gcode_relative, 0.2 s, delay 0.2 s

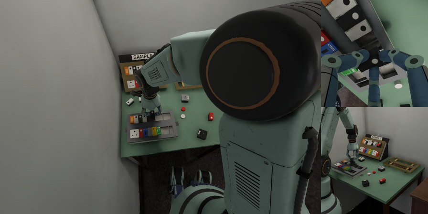R 336 303 85, -4 -1 -100, 71 -70 -2, 20, tips 0 -18 146, 14 8 145, -17 9 146. Base. Camera 42 219 666, 49 7 -87, 13 -99 0

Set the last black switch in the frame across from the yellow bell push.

G91 G1 X0.0 Y0.0 Z0.0 A0.0 B0.0 C0.0 S5.1
